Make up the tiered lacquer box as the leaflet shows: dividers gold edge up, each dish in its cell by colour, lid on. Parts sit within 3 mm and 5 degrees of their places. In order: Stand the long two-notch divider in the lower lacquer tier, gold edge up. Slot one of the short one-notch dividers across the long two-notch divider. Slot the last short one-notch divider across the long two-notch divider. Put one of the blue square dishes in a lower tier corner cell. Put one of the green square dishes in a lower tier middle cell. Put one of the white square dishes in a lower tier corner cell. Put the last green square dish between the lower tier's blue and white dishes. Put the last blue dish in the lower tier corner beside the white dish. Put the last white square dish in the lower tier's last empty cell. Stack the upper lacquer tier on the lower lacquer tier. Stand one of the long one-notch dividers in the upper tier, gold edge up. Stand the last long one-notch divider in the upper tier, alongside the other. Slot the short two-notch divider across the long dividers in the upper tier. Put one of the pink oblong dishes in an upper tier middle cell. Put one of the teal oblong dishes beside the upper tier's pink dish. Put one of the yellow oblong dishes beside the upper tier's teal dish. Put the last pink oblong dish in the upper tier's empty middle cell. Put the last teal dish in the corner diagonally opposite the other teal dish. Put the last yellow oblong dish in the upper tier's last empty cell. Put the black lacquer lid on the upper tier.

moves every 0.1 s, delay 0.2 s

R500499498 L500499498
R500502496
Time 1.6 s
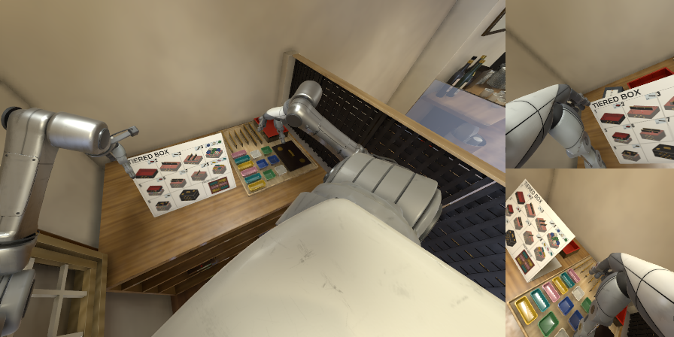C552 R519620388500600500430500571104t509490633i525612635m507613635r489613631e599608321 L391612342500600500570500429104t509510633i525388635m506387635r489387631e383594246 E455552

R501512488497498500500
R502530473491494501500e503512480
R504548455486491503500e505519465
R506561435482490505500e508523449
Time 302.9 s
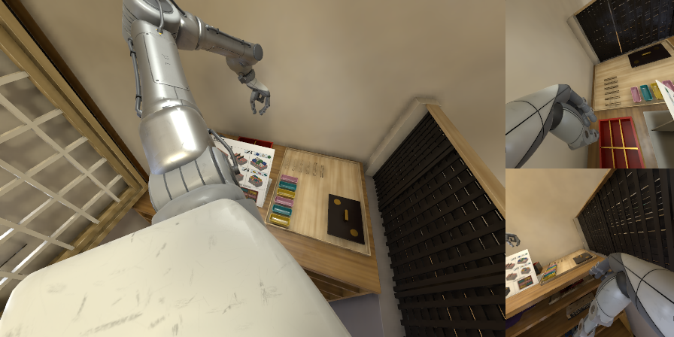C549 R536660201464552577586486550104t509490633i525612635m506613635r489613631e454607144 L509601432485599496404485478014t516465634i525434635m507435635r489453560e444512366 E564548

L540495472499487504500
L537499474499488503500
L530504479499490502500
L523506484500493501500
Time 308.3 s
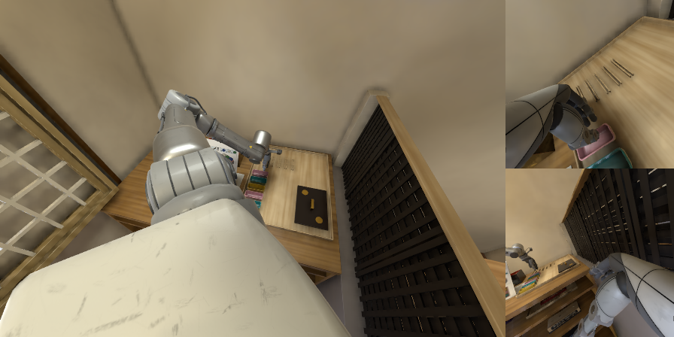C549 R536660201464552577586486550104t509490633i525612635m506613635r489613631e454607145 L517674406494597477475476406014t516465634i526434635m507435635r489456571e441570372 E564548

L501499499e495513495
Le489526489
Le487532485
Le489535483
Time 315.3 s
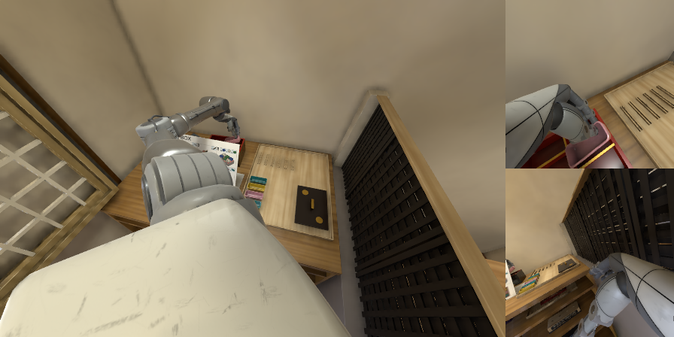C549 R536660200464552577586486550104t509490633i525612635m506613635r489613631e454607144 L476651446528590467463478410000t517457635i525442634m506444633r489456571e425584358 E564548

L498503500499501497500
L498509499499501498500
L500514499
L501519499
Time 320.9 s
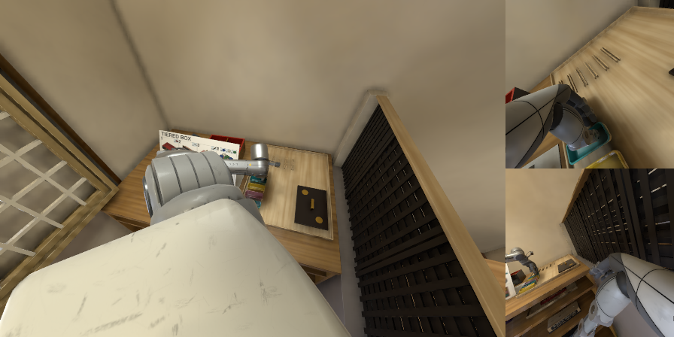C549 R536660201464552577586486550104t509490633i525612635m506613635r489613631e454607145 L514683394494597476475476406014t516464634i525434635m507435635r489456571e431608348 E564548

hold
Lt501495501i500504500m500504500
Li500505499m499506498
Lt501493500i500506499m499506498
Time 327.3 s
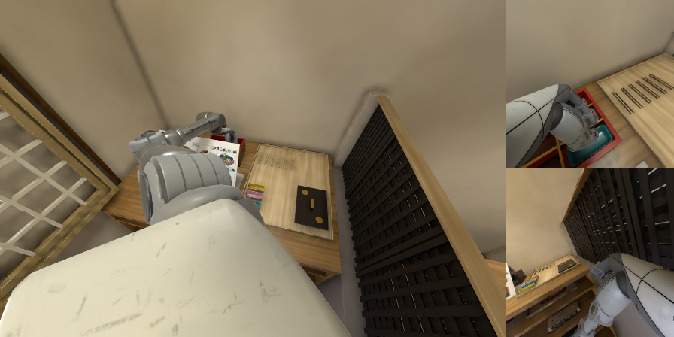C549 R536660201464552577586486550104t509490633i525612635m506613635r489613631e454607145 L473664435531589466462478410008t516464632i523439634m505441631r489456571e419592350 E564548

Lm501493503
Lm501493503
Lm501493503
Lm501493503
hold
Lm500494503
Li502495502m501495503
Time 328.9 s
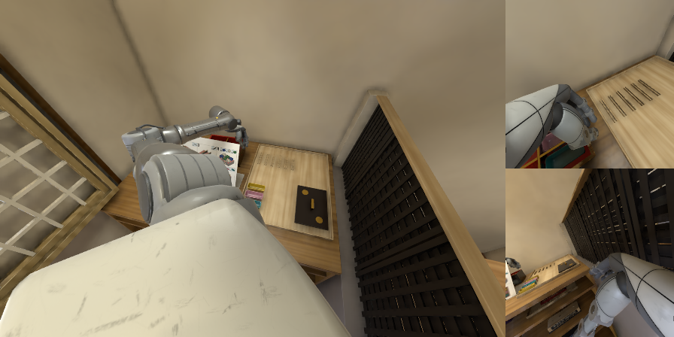C549 R536660201464552577586486550104t509490633i525612635m506613635r489613631e454607145 L490655427524592469465478409010t517462634i525435635m507436635r489456571e416587350 E564548

L534500460502499507500
L526499455502499507500
L518500451502499508500
L512502450501500508500
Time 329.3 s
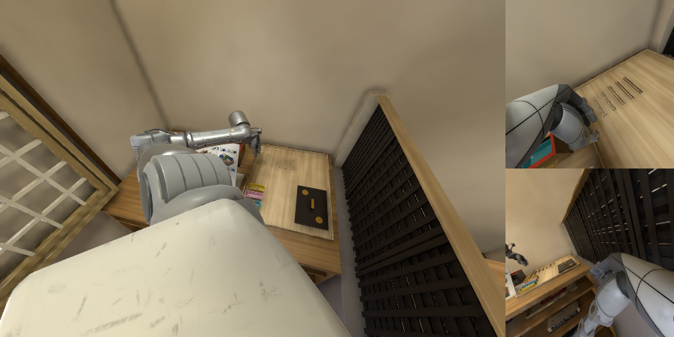C549 R536660201464552577586486550104t509490633i525612635m506613635r489613631e454607145 L507655409512596473470478407014t516464634i525435635m507434635r489456571e419592350 E564548

L509505450501500507500
L506512455501500507500
L505520461500500507500
L504527475500500506500
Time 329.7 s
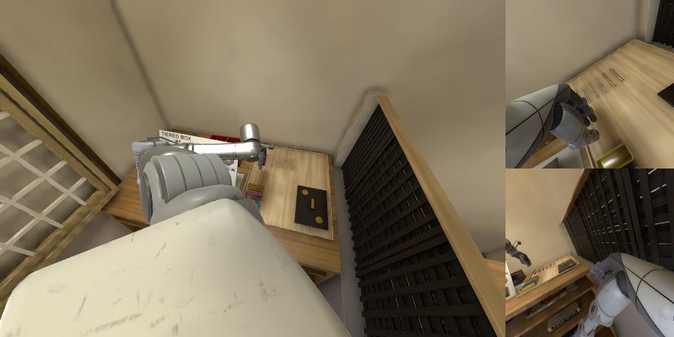C549 R536660201464552577586486550104t509490633i525612635m506613635r489613631e454607145 L511658389502597477473478406014t516464634i525435635m507434635r489456571e419597347 E564548

L503531490500500505500e510515497
L501529497500500504500e509512498
L501523499500500502500e506510497
L500514499
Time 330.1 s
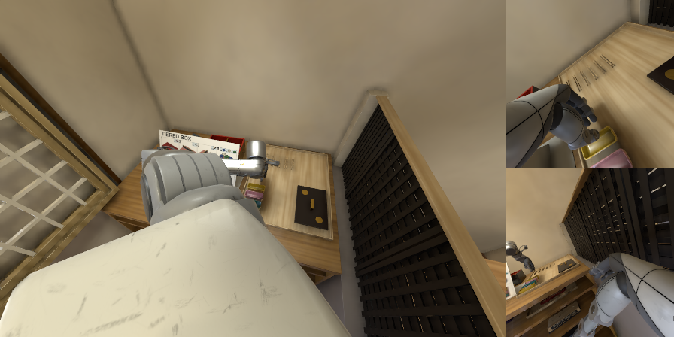C549 R536660201464552577586486550104t509490633i525612635m506613635r489613631e454607145 L511670382494597477475476406014t516464634i525435635m507434635r489456571e423604345 E564548

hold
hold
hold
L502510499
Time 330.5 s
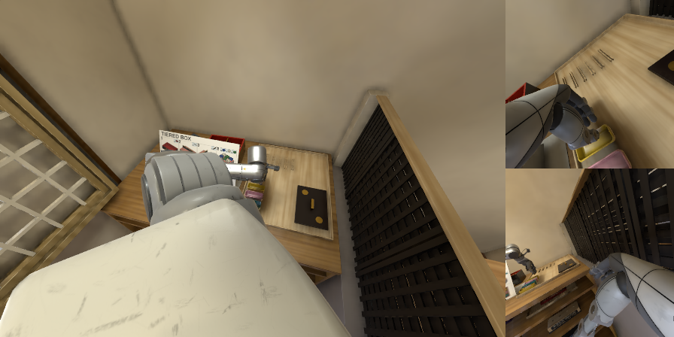C549 R536660201464552577586486550104t509490633i525612635m506613635r489613631e454607145 L511674382494597477476476406014t516464634i525435635m507434635r489456571e424606344 E564548

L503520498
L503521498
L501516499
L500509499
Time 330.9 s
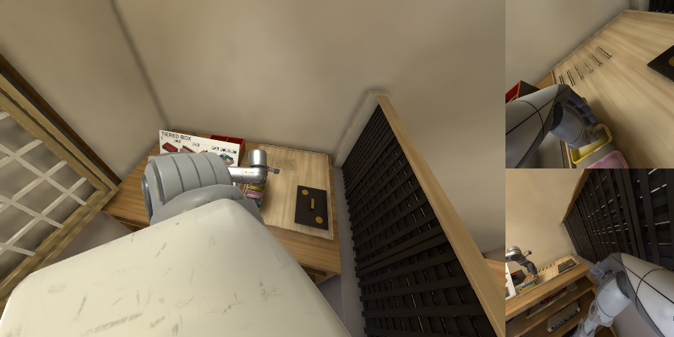C549 R536660201464552577586486550104t509490633i525612635m506613635r489613631e454607145 L512680382494597477476476406014t516464634i525435635m507434635r489456571e425609342 E564548

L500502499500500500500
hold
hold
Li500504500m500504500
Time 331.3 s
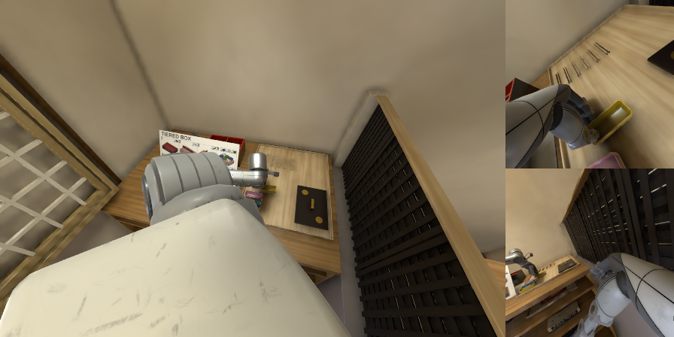C549 R536660201464552577586486550104t509490633i525612635m506613635r489613631e454607145 L512683382494597477476476406014t516464634i525435635m507434635r489456571e426611341 E564548

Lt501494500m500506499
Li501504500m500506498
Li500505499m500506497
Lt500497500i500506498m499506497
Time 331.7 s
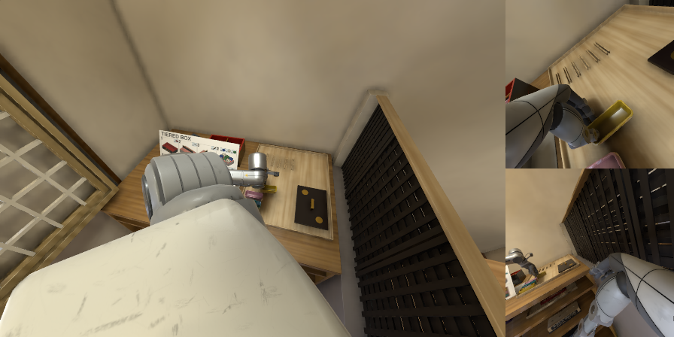C549 R536660201464552577586486550104t509490633i525612635m506613635r489613631e454607145 L512683382494597477476476406006t517461635i526437636m507440634r489456571e426611341 E564548

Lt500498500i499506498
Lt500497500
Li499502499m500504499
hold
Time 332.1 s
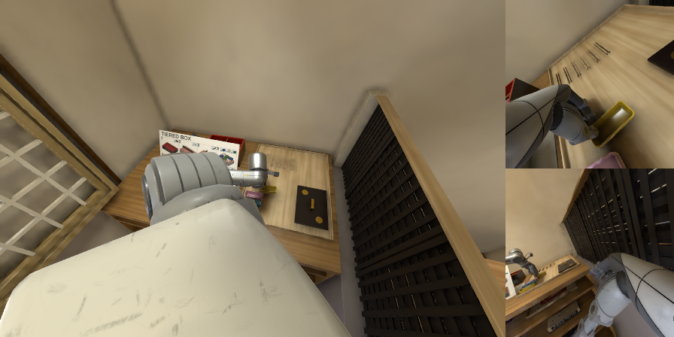C549 R536660201464552577586486550104t509490633i525612635m506613635r489613631e454607145 L512683382494597477476476406001t517460635i526441634m506444632r489456571e426611341 E564548

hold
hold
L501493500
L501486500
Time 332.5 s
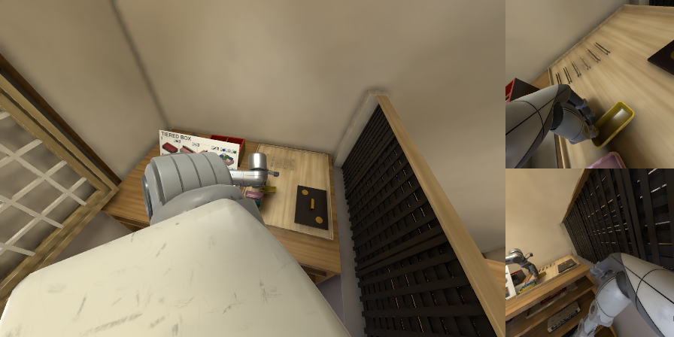C549 R536660201464552577586486550104t509490633i525612635m506613635r489613631e454607145 L512683382494597477476476406000t517460636i525442634m506446632r489456571e426611341 E564548

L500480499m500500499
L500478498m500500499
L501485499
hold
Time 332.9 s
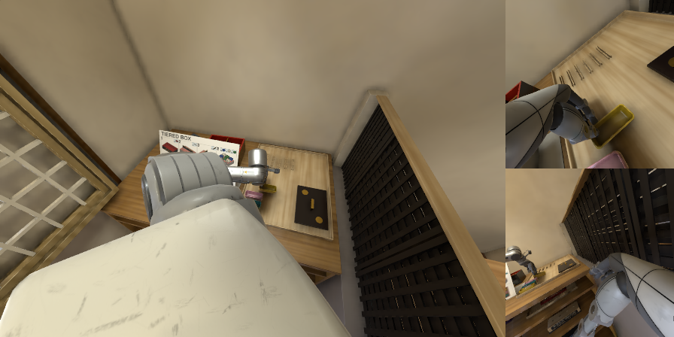C549 R536660201464552577586486550104t509490633i525612635m506613635r489613631e454607145 L512675382494597477475476406000t517460636i525442634m506445632r489456571e424607343 E564548

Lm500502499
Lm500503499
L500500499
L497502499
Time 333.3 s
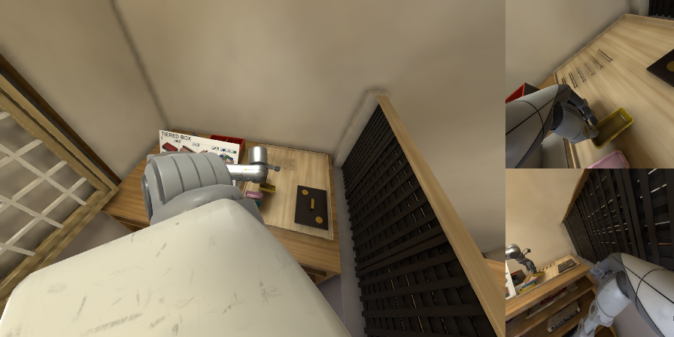C549 R536660201464552577586486550104t509490633i525612635m506613635r489613631e454607145 L512674382494597477476476406000t517460636i525442634m506445631r489456571e424607343 E564548

L495505500
L494507500e497498499
L494508500
L495509500
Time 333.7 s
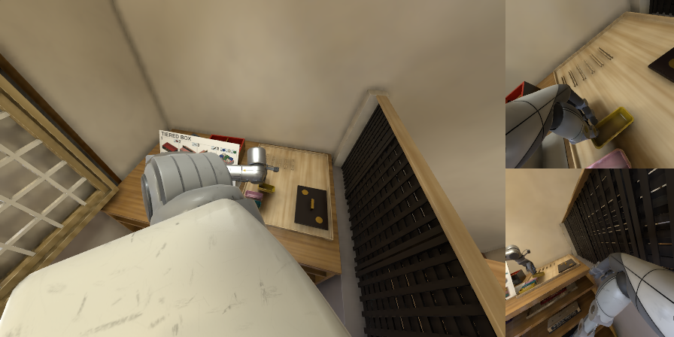C549 R536660201464552577586486550104t509490633i525612635m506613635r489613631e454607145 L510677382494597477476476406000t517460636i525442634m506446632r489456571e423607343 E564548

L496509500
L497507500
L497505499
L498504499
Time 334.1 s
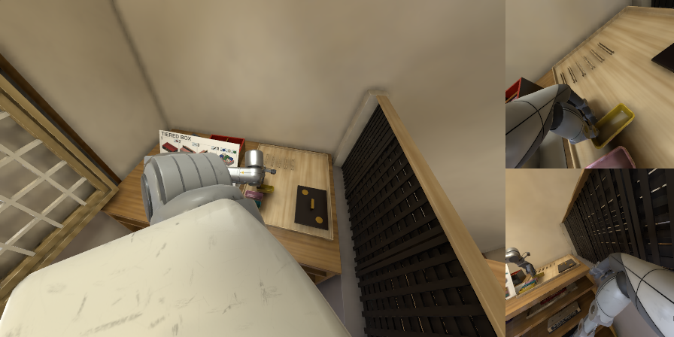C549 R536660201464552577586486550104t509490633i525612635m506613635r489613631e454607145 L508680382494597477476476406000t517460636i525442634m506446632r489456571e422607341 E564548

L499504500
hold
hold
L501499499
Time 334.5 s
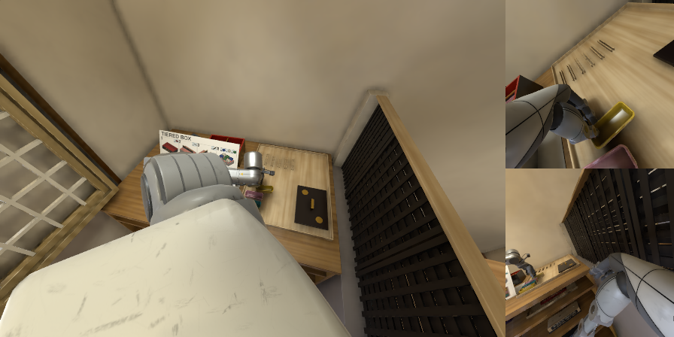C549 R536660201464552577586486550104t509490633i525612635m506613635r489613631e454607145 L507682383494597477475476406000t517460636i525442634m506446632r489456571e422608341 E564548

hold
Lt499506500i500496500m500496501
Lt500503499i499496500m500496500
hold
Lt499505499i500496500m500495501
Li501496501m500493503
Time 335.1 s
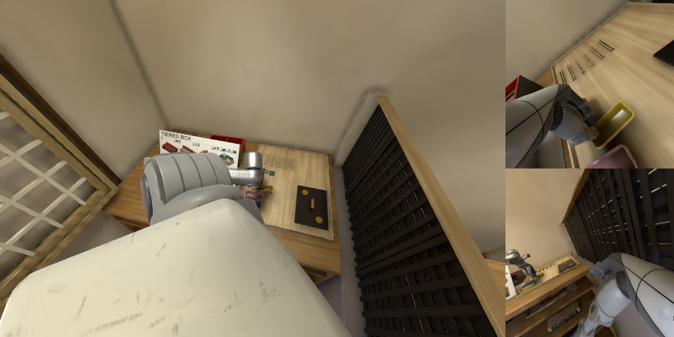C549 R536660201464552577586486550104t509490633i525612635m506613635r489613631e454607145 L507682382494597477476476406007t516463635i525439634m506442632r489456571e422608341 E564548

Lt499504500
Lt500501500i500500501
Li500500501
hold
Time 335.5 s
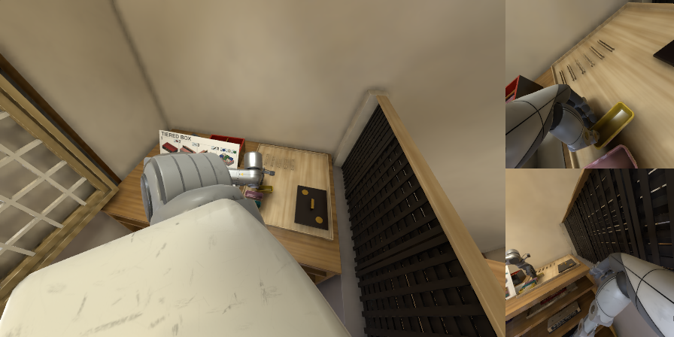C549 R536660201464552577586486550104t509490633i525612635m506613635r489613631e454607145 L507682382494597477476476406016t516467634i525435635m506435635r489456571e422608341 E564548

hold
L500487499t500497500
L502476499500499500500t501493498i500503499m501501499r500500499
L510471498500496500500t501489497i500505498m500503499r500500497
L519472497500493501500t500500501i500499500m500499501r500500501
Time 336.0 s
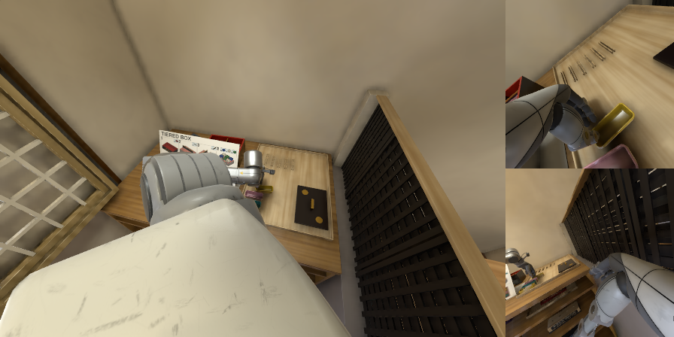C549 R536660201464552577586486550104t509490633i525612635m506613635r489613631e454607145 L508677382494597477476476406013t516464634i525435635m506435634r489456571e421606341 E564548

L527483496500491501500t499503501r500500501
L530496496499491500500r500500502e529516508
L524506497499493500500e524515504
L513512497500496501500e516512500
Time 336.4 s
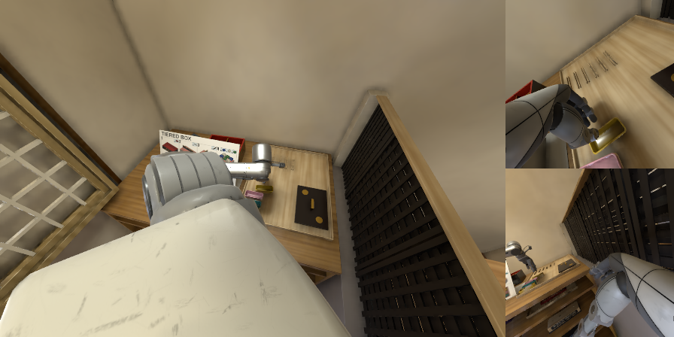C549 R536660201464552577586486550104t509490633i525612635m506613635r489613631e454607145 L518670381497597476488476404013t516463634i525435635m506435635r489456571e430610345 E564548

L506508498
hold
hold
hold
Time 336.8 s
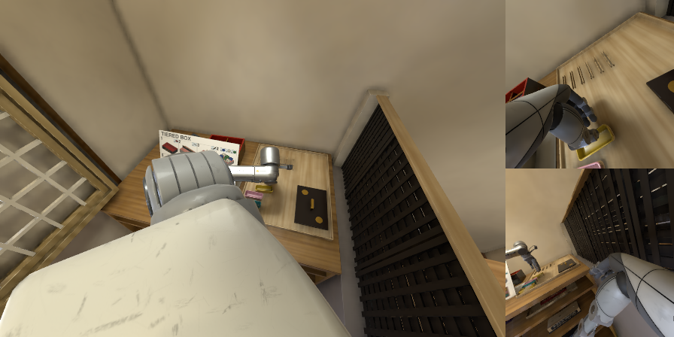C549 R536660201464552577586486550104t509490633i525612635m506613635r489613631e453607145 L521674381497597476492476403013t516464634i525434635m506435635r489456571e434613345 E564548

L501510499500500499500
L501521500
L501522500
L501517499
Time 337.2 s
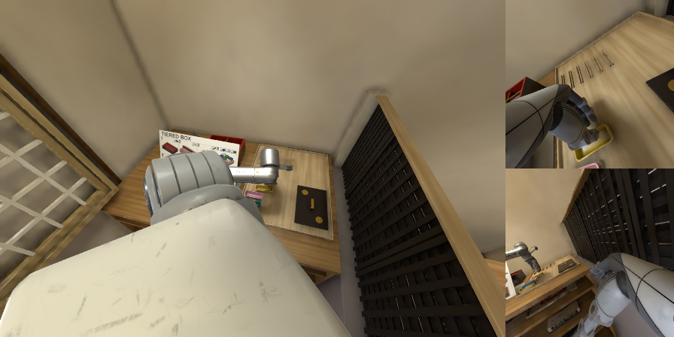C549 R536660201464552577586486550104t509490633i525612635m506613635r489613631e454607145 L521678381498597475492475403013t516464634i525434635m506435635r489456571e435615344 E564548

L500510498
hold
L500499499
hold
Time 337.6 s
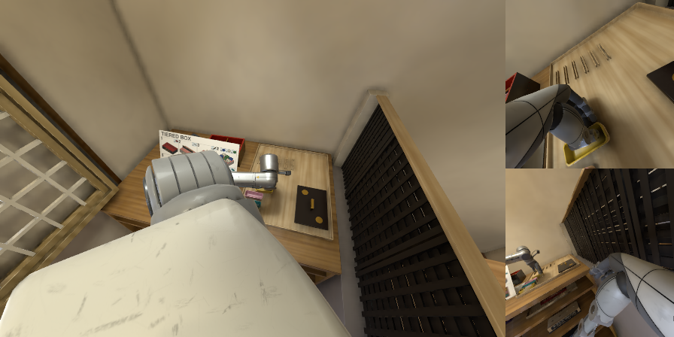C549 R536660201464552577586486550104t509490633i525612635m506613635r489613631e454607145 L521683381498597476491475403013t516464634i525434635m506435635r489456571e436617342 E564548

Lt501495500i500504500m500505499
Lm500506498
Lt501494500i500505499m500506498
Lt501495500i499506498m500506498
Li499506498m500506498
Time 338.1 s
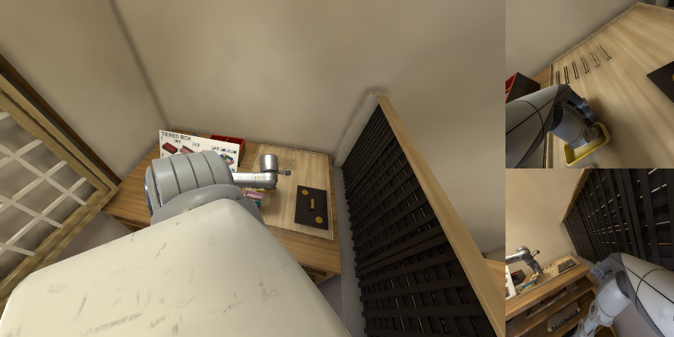C549 R536660201464552577586486550104t509490633i525612635m506613635r489613631e454607145 L521683381498597476491476403005t517460634i525438635m506439634r489456571e436617342 E564548

Lt501495499i499505498
Lt501492498i499505498m499507496
Lt502489497m499507496
Lt503487496i499504499
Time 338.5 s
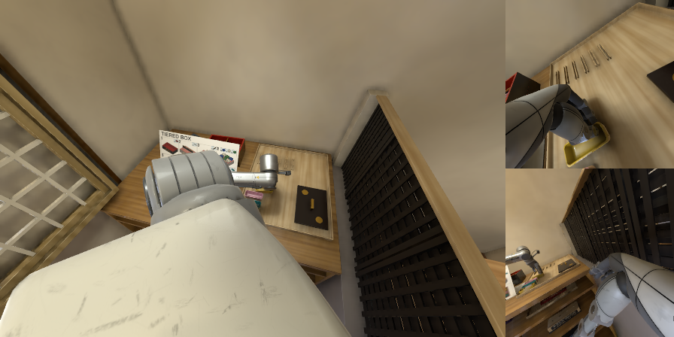C549 R536660201464552577586486550104t509490633i525612635m506613635r489613631e454607145 L521683381498597476491476403000t517459635i525442634m507443633r489456571e436617342 E564548

Lt503487496m500507496
Lt503487495i500504499
hold
hold
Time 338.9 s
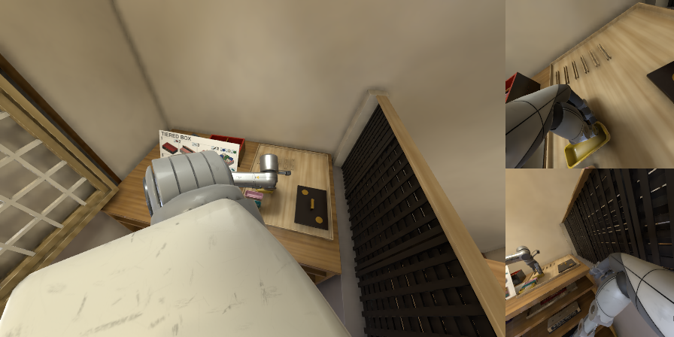C549 R536660201464552577586486550104t509490633i525612635m506613635r489613631e454607145 L521683381498597476491476403000t517458635i524442634m506444633r489456571e436617342 E564548

L501493499
L501485499
L500479499
L500478499e496490508
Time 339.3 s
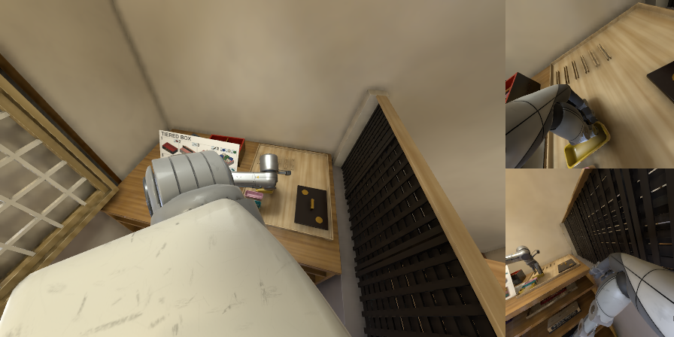C549 R536660201464552577586486550104t509490633i525612635m506613635r489613631e454607145 L522681381498597476491476403000t517457634i525442634m506444633r489456571e435616343 E564548

L500486499500501500500
hold
hold
L500486500500500499500
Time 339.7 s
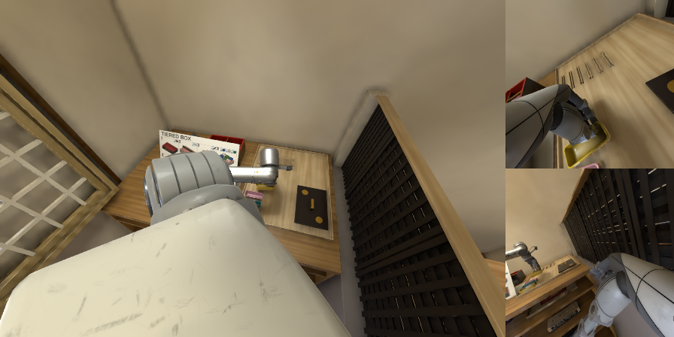C549 R536660201464552577586486550104t509490633i525612635m506613635r489613631e454607145 L521675381498597476491476403000t517457634i525442634m506444633r489456571e434614345 E564548

L499473501500501498500
L497464505500501498500
L494460510500502497500
L489460519499502496500
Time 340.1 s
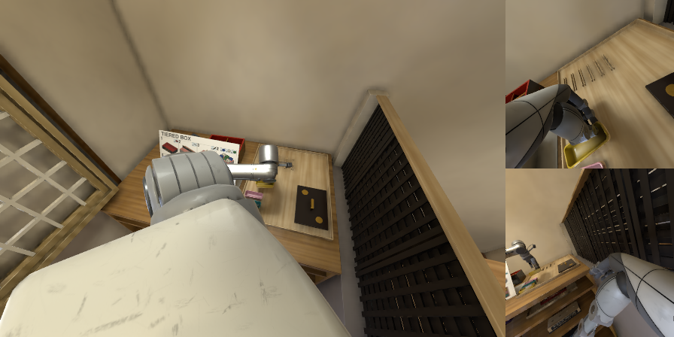C549 R536660201464552577586486550104t509490633i525612635m506613635r489613631e454607145 L521667381500597476489476403000t517457634i525442634m506444633r489456571e431610347 E564548

L484463527499502496500
L479472535499503495500
L476481540500503495500e481476502
L474490543500502495500e484480500
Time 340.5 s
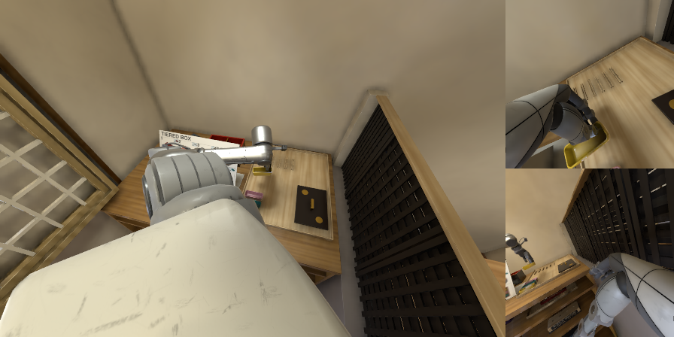C549 R536660201464552577586486550104t509490633i525612635m506613635r489613631e454607145 L515651391505597475485476404000t517457634i525442634m506444633r489456571e424599349 E564548

L472496543500502495500
L469499541500502495500
L466499539500502495500
L462499535500503495500
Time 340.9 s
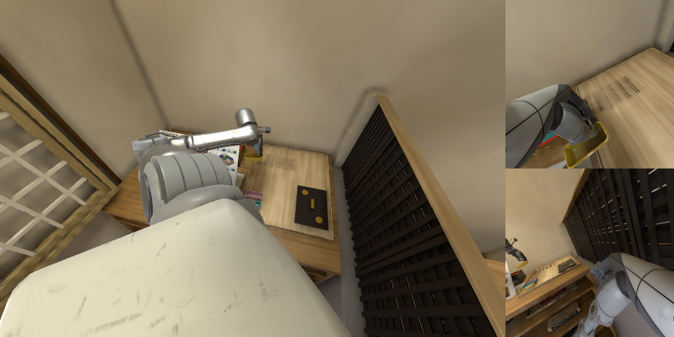C549 R536660201464552577586486550104t509490633i525612635m506613635r489613631e454607145 L504648410512596473479476405000t517457634i525442634m506444633r489456571e418592349 E564548

L459499532500503495500
L456499528500502495500
L454499524500502495500
L453499520500502496500
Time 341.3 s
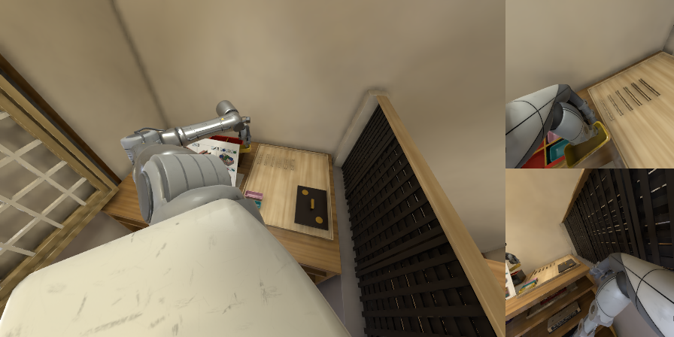C549 R536660201464552577586486550104t509490633i525612635m506613635r489613631e454607145 L487648426519594471472477407000t517457634i525442634m506444633r489456571e414587348 E564548

L452499517499502496500
L453500514499502496500
L456500513500502497500
L461501512500501498500
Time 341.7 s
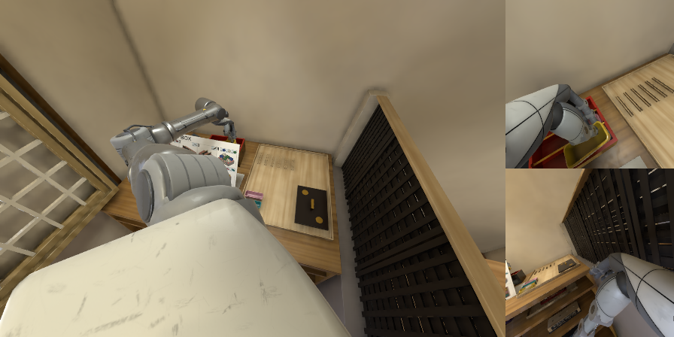C549 R536660201464552577586486550104t509490633i525612635m506613635r489613631e454607145 L467648434525592469468478408000t517457634i525442634m506444633r489456571e411585346 E564548

L468502509499501498500
L477506506
L486509504500501500500
L494506502
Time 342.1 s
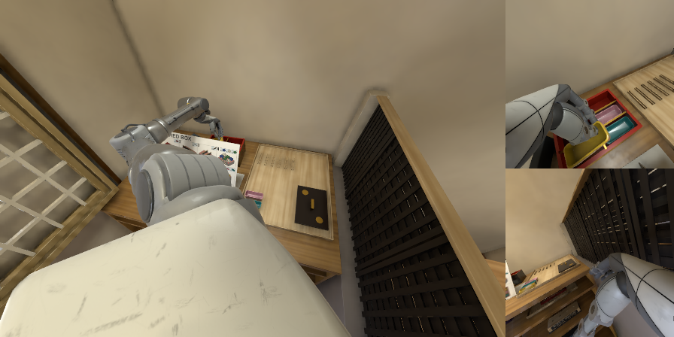C549 R536660201464552577586486550104t509490633i525612635m506613635r489613631e454607144 L450649439528590468465478409000t517457634i525442634m506444633r489456571e413585348 E564548

hold
hold
hold
hold
